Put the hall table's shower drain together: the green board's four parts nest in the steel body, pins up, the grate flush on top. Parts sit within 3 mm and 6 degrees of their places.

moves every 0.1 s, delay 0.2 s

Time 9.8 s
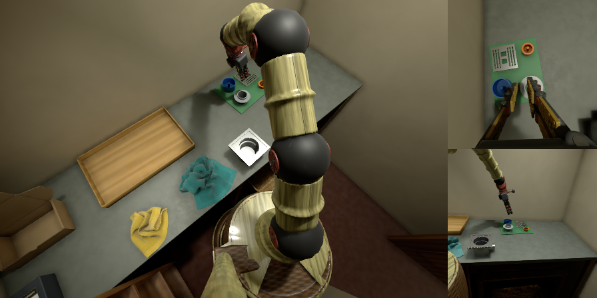C566 R525686438522595522562504422023e529565334 E494565

R479522528489494511500
R481526527492496509500
R485527521495497506500
R492524513498499503500
R497515504
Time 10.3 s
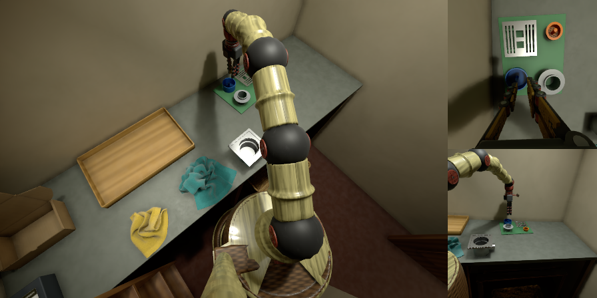C566 R512699454502600501570500429023e529599354 E494565

R500505499
hold
hold
R502500499
R502501499
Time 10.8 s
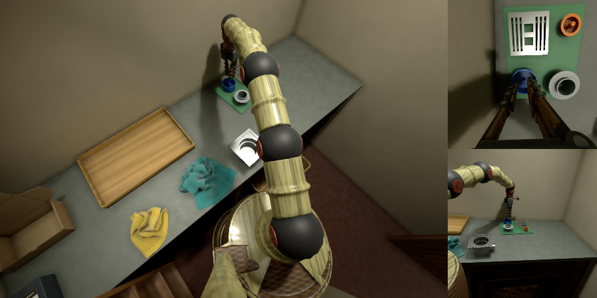C566 R510704456500600500570500429023e529604356 E494565

R501509496
R500518493500499501500
R500526492
R501525496
R501519498500500500500
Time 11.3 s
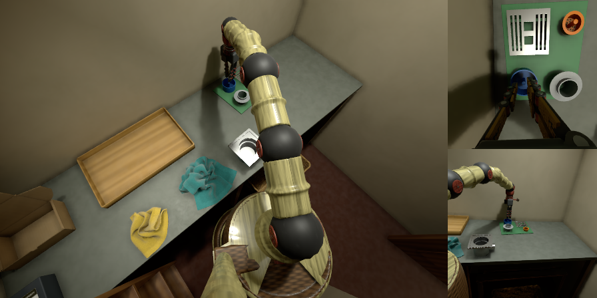C566 R510708455500600500571500429023e528606356 E494565

R501513498
R501505498
hold
hold
hold
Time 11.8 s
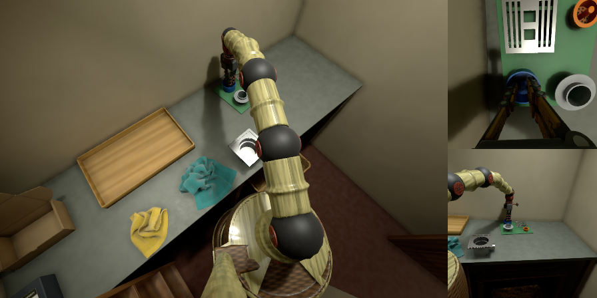C566 R510718454500600500571500430023e528611357 E494565

hold
R502498497
R502497497
hold
hold
hold
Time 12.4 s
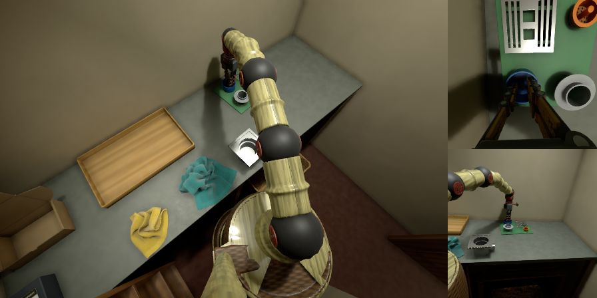C566 R510718454500600500571500430023e528610357 E494565

R501498498500500500484
hold
hold
hold
hold
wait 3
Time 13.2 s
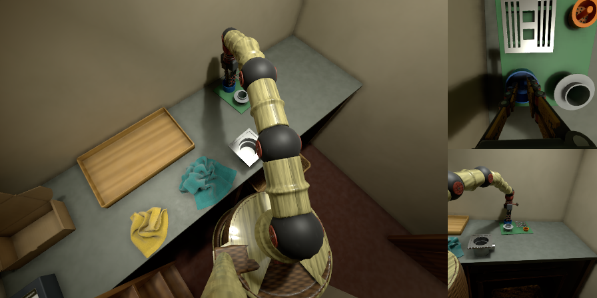C566 R510718454500600500571500430020e528610357 E494565

hold
hold
R502495498500500500497
R502488498
R502480498
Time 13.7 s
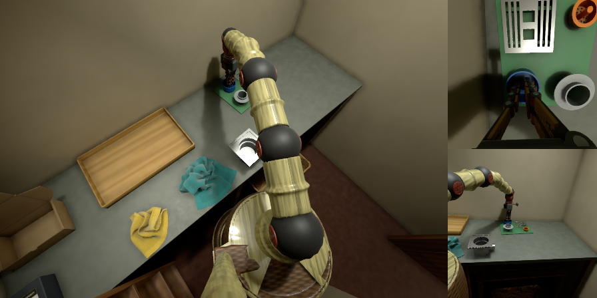C566 R510718454500600500571500430009e528610357 E494565

R501474498
R501474498
R501483498
hold
hold
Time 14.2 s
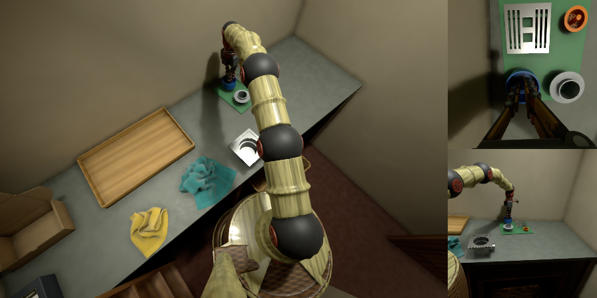C566 R510709454500600500571500430009e529605356 E494565

hold
hold
hold
hold
R503490492
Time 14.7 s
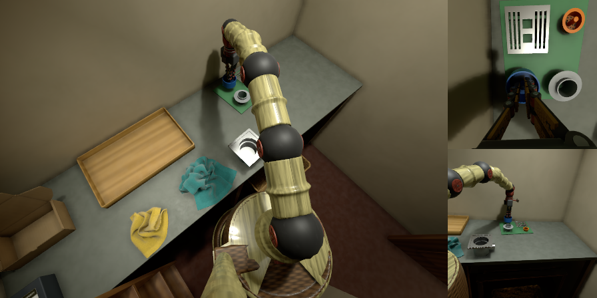C566 R510708454500600500571500430009e529604355 E494565

R504482484
R508472471
R510471458
R513475449500501500500
R513483444
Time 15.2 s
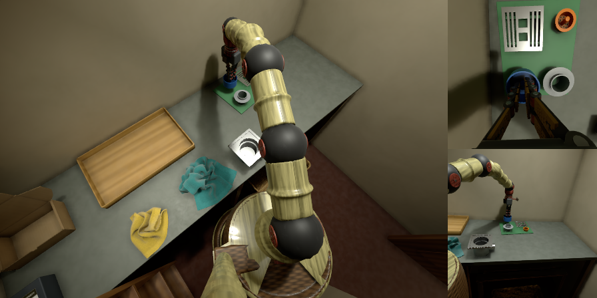C566 R512703448500600500571500430009e530593351 E494565

R514489443499501500500
R514490443
R515490442
R514490441499501500500
R514490442
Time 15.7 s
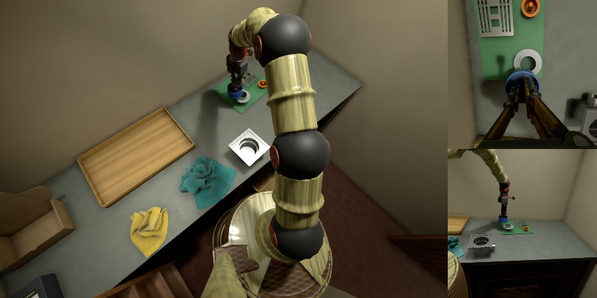C566 R517695423500600501570501429009e533566335 E494565

R514490442
R514491442498501500500
R514492442
R514494443499501500500
R514495442
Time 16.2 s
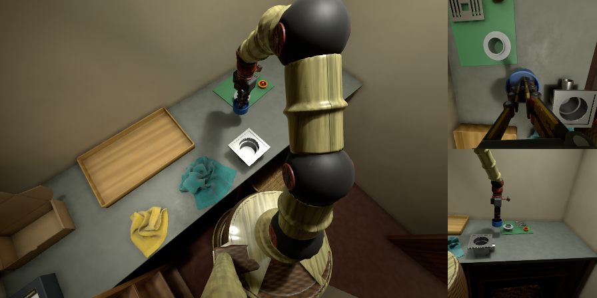C566 R524691394499600501569501428009e537549317 E494565

R514497441
R514498442499501500500
R514499444
R513499449
R511500459
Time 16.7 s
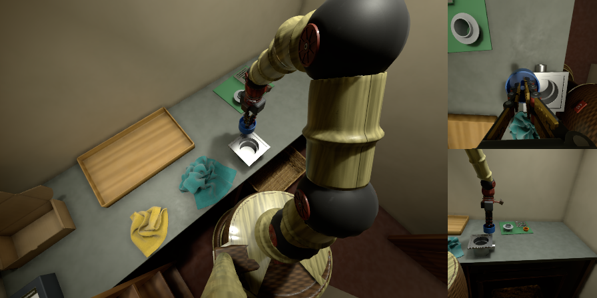C566 R530690366499600501568501427009e540539299 E494565

R508501471
R504500486
hold
hold
hold
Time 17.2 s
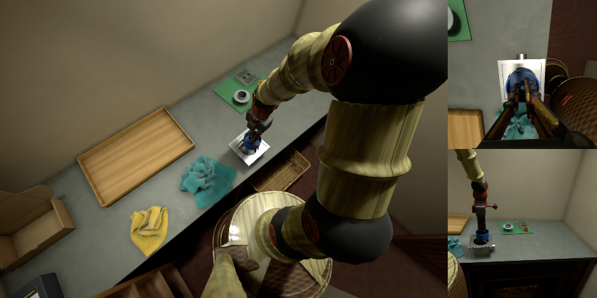C566 R534690348499600500568501426009e542535289 E494565

hold
R497505495
R493513493
R494521494
R498522498500500500500
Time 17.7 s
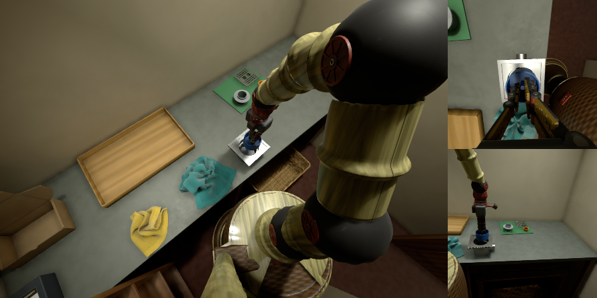C566 R534691348499600500568500426009e542535289 E494565

R501522499
R501522499
R501521499
R501521499
R501521499
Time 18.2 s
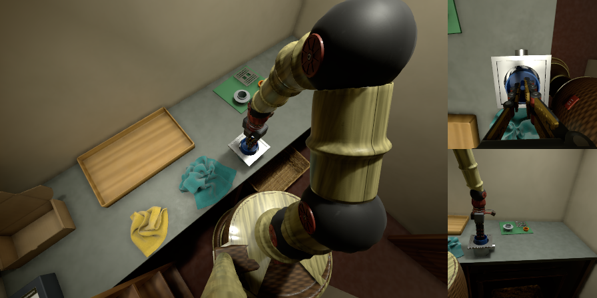C566 R532702347500600499568500427009e540540298 E494565

R501523498
R501522499
R501519499
R501515499
R501510499
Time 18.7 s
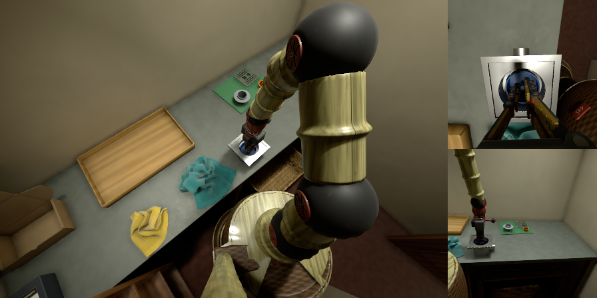C566 R532714347500600500568500427009e539548307 E494565

R501504499
R501500499
hold
hold
R501499499
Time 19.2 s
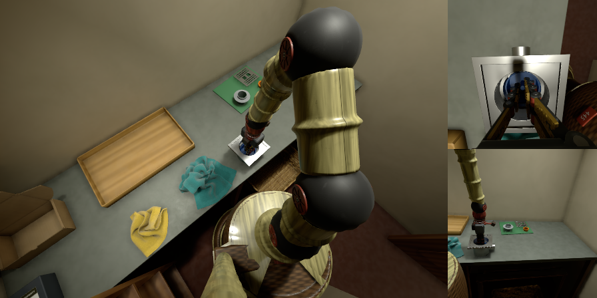C566 R532719347500600500568500427009e538551312 E494565

hold
hold
hold
R501498499
hold
hold
hold
R501499499500500500510
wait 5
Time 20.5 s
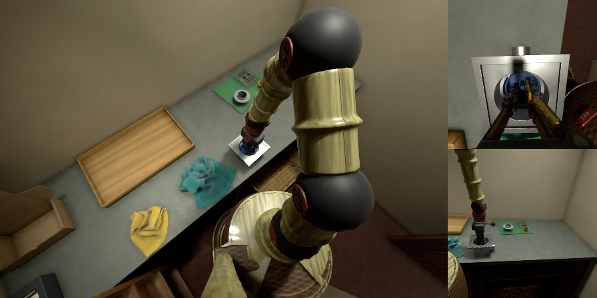C566 R532719346500600500568500427020e538551311 E494565

R501497499
R501492499
R501484499
R501471499
R501461500
R501455503501500500500
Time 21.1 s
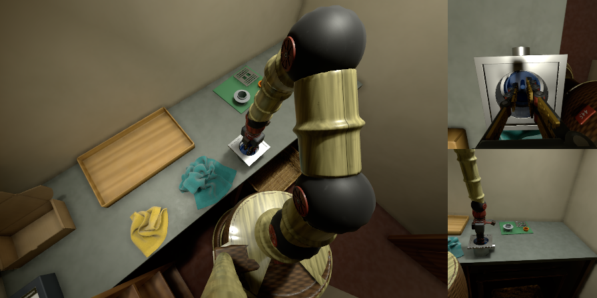C566 R532716346500600500568500427019e538549309 E494565

R500456508502500498507
R499465521506500494500
R498476533510500490500
R498486539513500488500
R497490540515500487500
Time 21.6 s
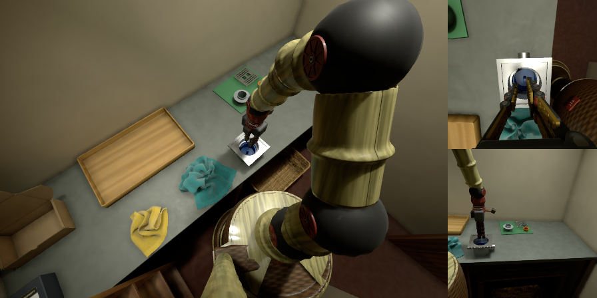C566 R532697351503600504568501427019e539538295 E494565

R498492539516500487500
R498493539516499486500
R498495539516499486500
R497496539516499486500
R498497539516500486500
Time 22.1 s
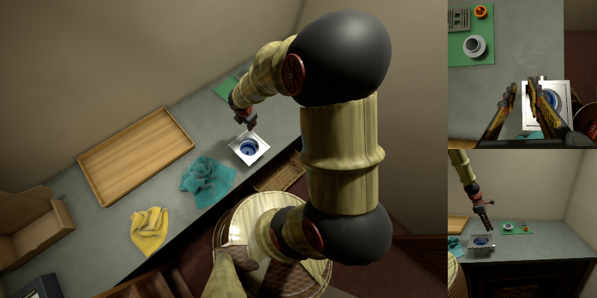C566 R531692370525593527569503427026e533542293 E494565

R498497539515500487500
R497498542510499492500
R497499544503499497500
R498500543495499504500
R498502540489499510500
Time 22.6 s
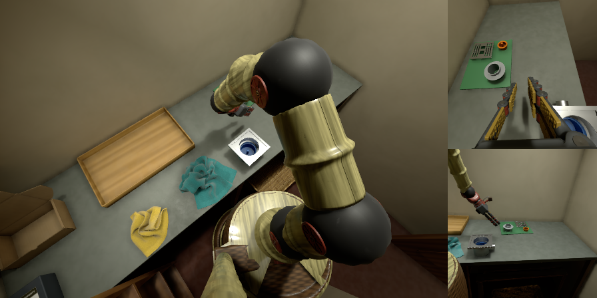C566 R530691391543577547570504429026e526554300 E494565

R498501538486499513500
R498501538486499514500
R498503537486499514500
R497505536485499514500
R497507535485499514500
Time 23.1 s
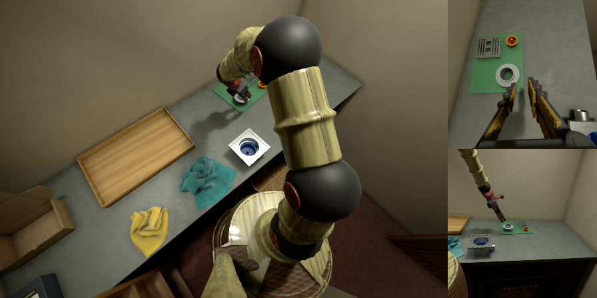C566 R528693413528591530570502429026e529557320 E494565

R497509534485499514500
R497514531486499514500
R497518527488499513500
R498520518492499509500
R500518509
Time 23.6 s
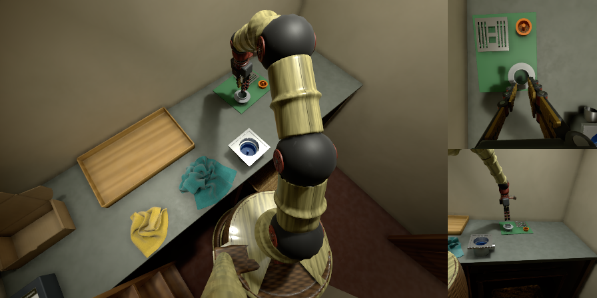C566 R526697428508599508570500429026e534569336 E494565

R500510501499500501500
R501502499
hold
hold
hold
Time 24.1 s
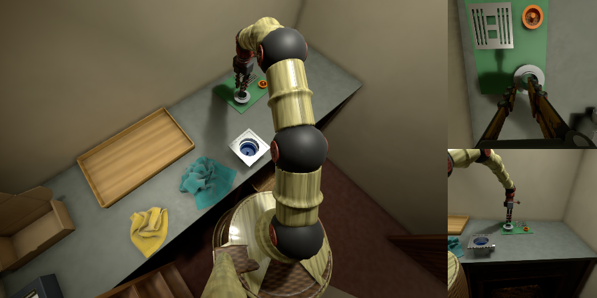C566 R525704433500600499571500429026e536580344 E494565

hold
R500505498
R500512497
R501516497
R501514499
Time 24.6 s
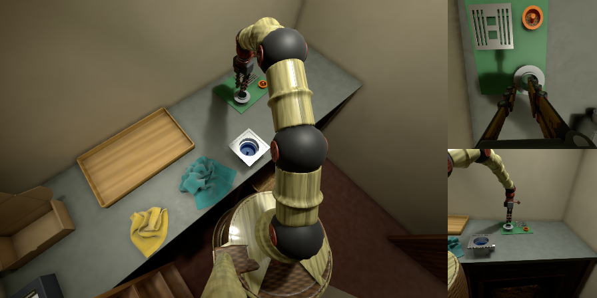C566 R525705434500600500571500429026e536580344 E494565

R501511499
R501508498
R501503499
hold
hold
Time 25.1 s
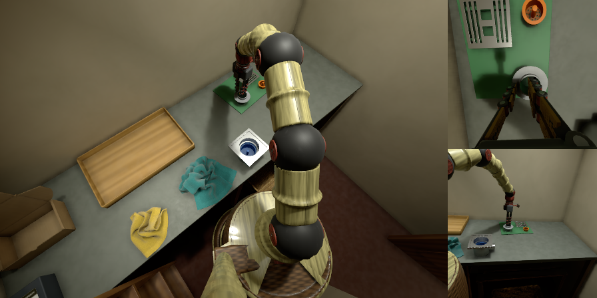C566 R525712433500600500571500429026e536584346 E494565

hold
R501498498501500500485
hold
hold
R501498500
hold
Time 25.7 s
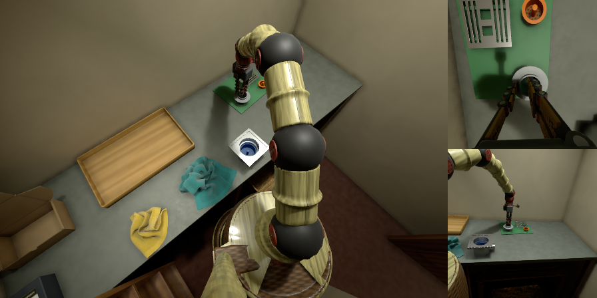C566 R525713433500600500571500429026e536584346 E494565

hold
hold
hold
R501497499500500501496
R501490499
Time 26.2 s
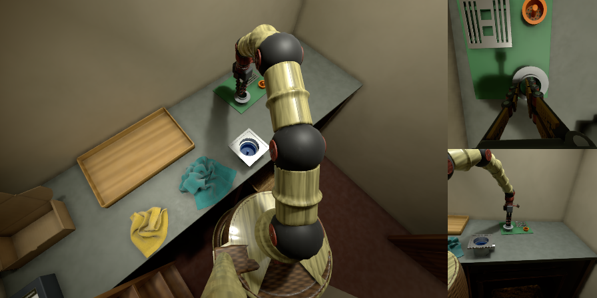C566 R525713433500600500571500429015e536584346 E494565

R501482499500500500500
R501474499
R501474498
R501481498
hold
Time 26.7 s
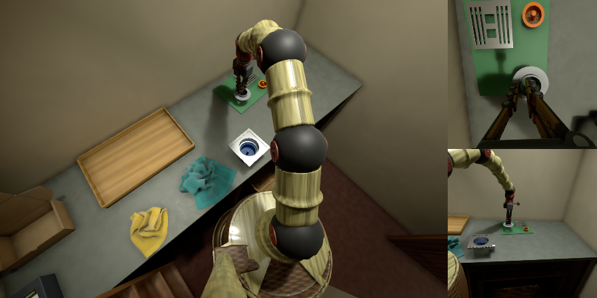C566 R525706433500600501571501429015e536581344 E494565

hold
hold
hold
R502494489
R502489478
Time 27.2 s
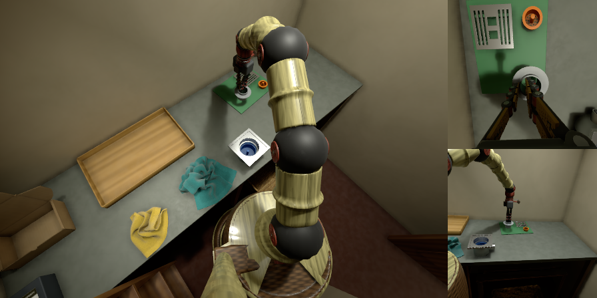C566 R525703433500600500571500429015e536578343 E494565

R503482464
R503477454
R504475447499501500500
R504475445
R504476444
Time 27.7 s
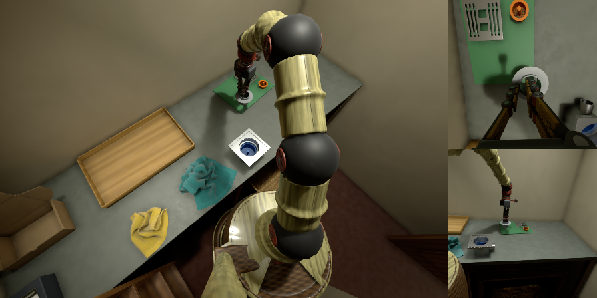C566 R525697418500600501571501429015e537567334 E494565

R503477444499501500500
R504480443
R504485441
R504491440
R504496440498501500500
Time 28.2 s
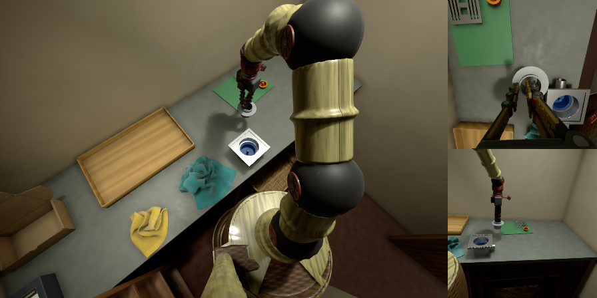C566 R527687391500600502569501428015e538549314 E494565

R504500441
R504503442499501500500
R503506448
R503509457
R503514469499501501500
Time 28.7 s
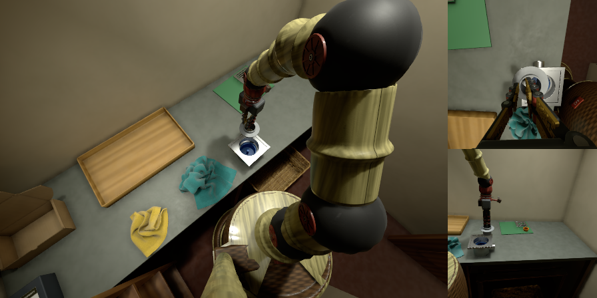C566 R528686363500600501568501427015e540539295 E494565

R503519478
R502524487
R501526494
R501522498
R501514499
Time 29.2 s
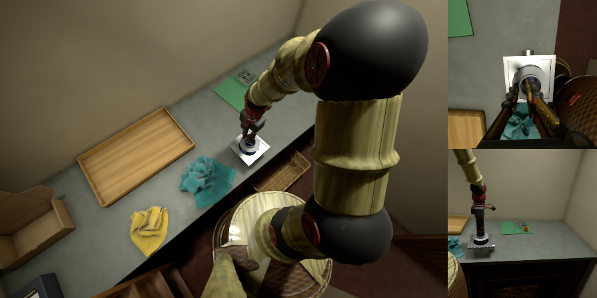C566 R529696351499600500568501426015e540539293 E494565

R501506498
hold
hold
hold
hold
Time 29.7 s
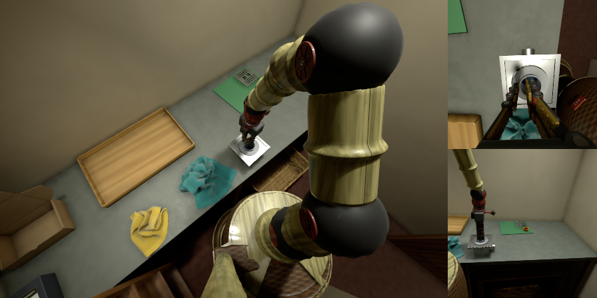C566 R529702350499600500568501426015e539542297 E494565

hold
hold
R501499500
hold
hold
R501498500
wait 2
R502505499
R502512498
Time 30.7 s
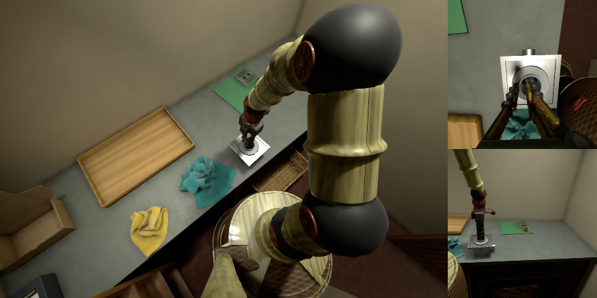C566 R528702351499600500568501426015e539542298 E494565

R501517498
R501516499
R501513499
R501509498
R501504499
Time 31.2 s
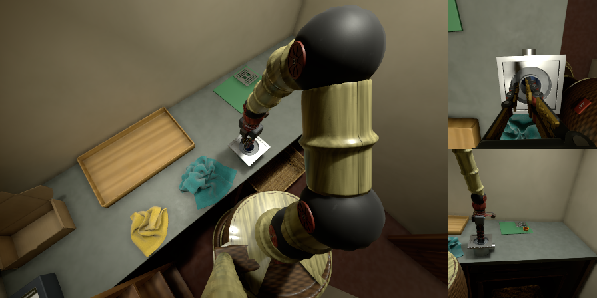C566 R529708351499600500568501426015e538546302 E494565

hold
hold
R501500499500500500511
hold
hold
hold
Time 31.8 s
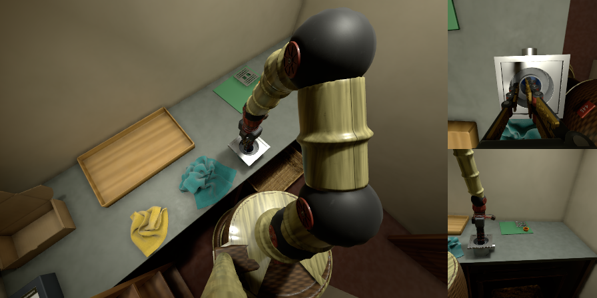C566 R529710351499600501568501426015e538547305 E494565

hold
hold
R501495499
R501489499
R501478500
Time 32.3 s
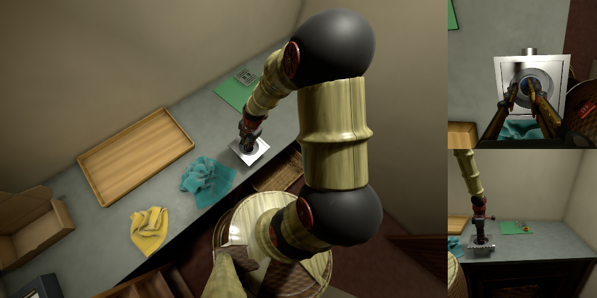C566 R529711350499600501568501426025e538547305 E494565

R501467500
R504463509502500498497
R508468522505500495497
R511478534509500491500
R512486538512500488500
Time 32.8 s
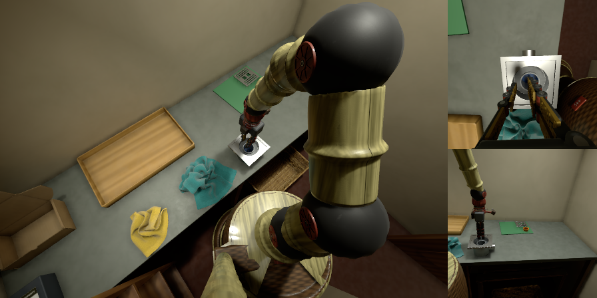C566 R529700352500600502568501426026e539541296 E494565

R512491539514500486500
R512492538515500486500
R512493537515500485500
R512494537515500485500
R512496537514500484500
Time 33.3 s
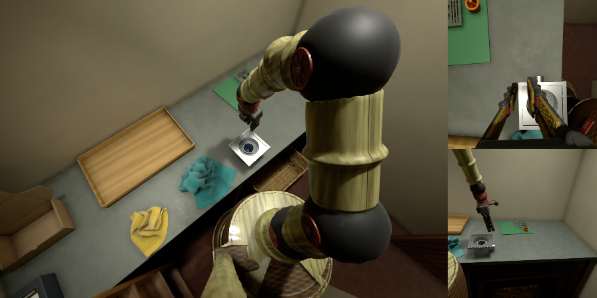C566 R535693370519596520568501427023e537542295 E494565

R512497537514500484500
R511497537514500484500
R511497536514500484500
R511498535513500484500
R512498535513500484500
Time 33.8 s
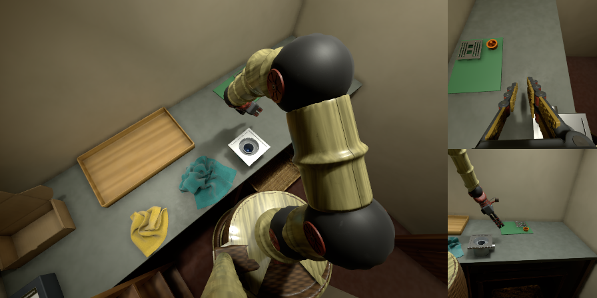C566 R541691389543581540568500427023e532553299 E494565

R513498538511500486500
R514499541507500490500
R514500542500501497500
R514500541493500504500
R513499539489500510500
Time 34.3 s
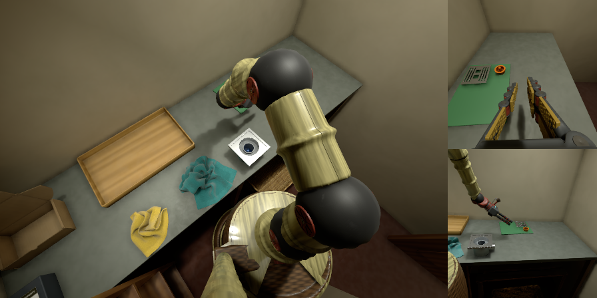C566 R547691408561560552568496426023e527566311 E494565

R513499537487500514500
R512500536487500515500
R511501536487499515500
R511503535487499515500
R511503535488499515500
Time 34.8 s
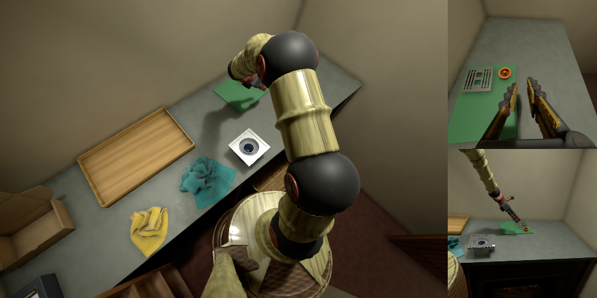C566 R553692427550577539567494426023e533567324 E494565

R511506534488499516500
R510508532488499516500
R510511531488499516500
R509514529488499516500
R508519526489499516500
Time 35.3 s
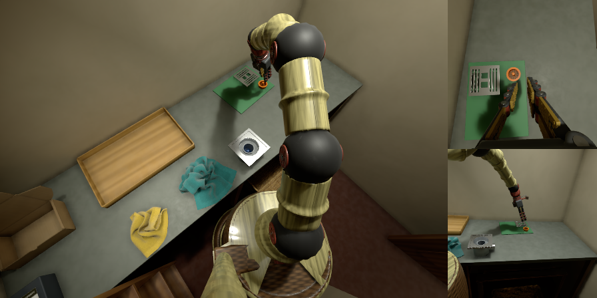C566 R557695445527594520569496428023e543575340 E494565

R506524522490499515500
R505527515492499512500
R503525508495500507500
R501519502
R499508498
